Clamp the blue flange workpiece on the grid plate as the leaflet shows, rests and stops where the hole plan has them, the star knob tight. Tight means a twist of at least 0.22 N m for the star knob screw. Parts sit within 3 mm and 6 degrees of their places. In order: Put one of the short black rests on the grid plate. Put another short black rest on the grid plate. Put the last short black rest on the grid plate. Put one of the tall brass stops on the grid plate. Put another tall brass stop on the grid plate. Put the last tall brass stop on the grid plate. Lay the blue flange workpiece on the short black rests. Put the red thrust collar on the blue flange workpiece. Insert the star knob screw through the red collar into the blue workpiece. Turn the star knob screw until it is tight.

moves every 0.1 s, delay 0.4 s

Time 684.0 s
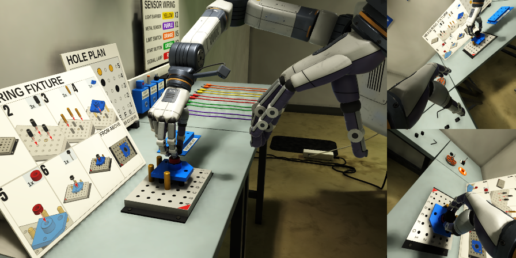C519 R490580444501600500453500412028t515524624i524566625m507568625r490541557l478541552e532503535 L536542356500600500590500456096t515512623i521394624m504394625r487393622l472396602e629508307

R498500501500543500500t501515496i499493498m500491497
R498500501500552500500t501513497i499494499m500492497e490499465
R498500500500558500500t500515496i498493498
R498500501501561500500t500517496m500491497e491500448
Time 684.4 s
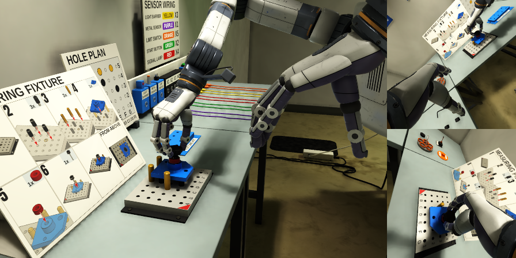C519 R490580444500600500419500442028t515524624i524567625m506568625r490543556l478542551e532497531 L536542356500600500590500456096t515512623i521394624m504394625r487393622l472396602e629509307

R498500501501562500500t501519495
R499500502501561500500e495509449
R499500502501561500500
R499500502501561500500
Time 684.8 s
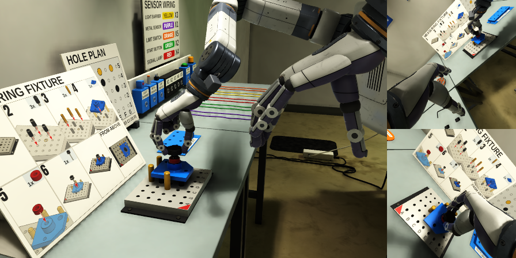C519 R489580444500600499401501513028t515523624i524566625m506567625r490543556l478542551e528498519 L536542356500600500590500456096t515512623i521394624m504394625r487393622l472396602e629508307

R500500501500551499500
R500500501500527499500
hold
R500500501500501500500
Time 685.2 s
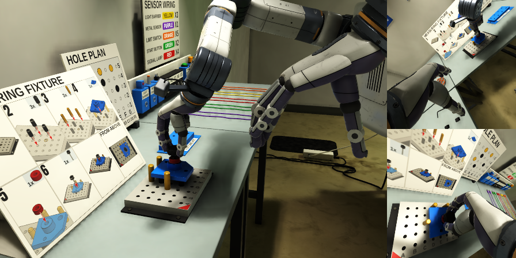C519 R489580444499600500447500585028t514523624i523566625m506567625r490543556l478542551e526502499 L536542356500600500590500456096t515512623i521394624m504394625r487393622l472396602e629509307

hold
Rt502515496i500495499m500493497
R500500501500498499500t501506499i500498500m500497499
R500500501499495499500t500499500i500501500m500501500e501493503
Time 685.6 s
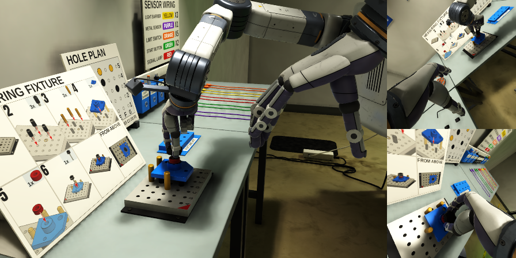C519 R489580444500600500479500598028t514523624i523566625m506567625r490543556l478542551e525508491 L536542356500600500590500456096t515512623i521394624m504394625r487393622l472396602e629509307

R500500500499485500500t500497500i499503500m500503500
R500500500500473500500t500496500i500505500m500505500
R500501500500458500500
R499500500500446500500i500503500m500503500e502483536
R500499499500441500500t500500499i500502500m500502500r500499502l500499501
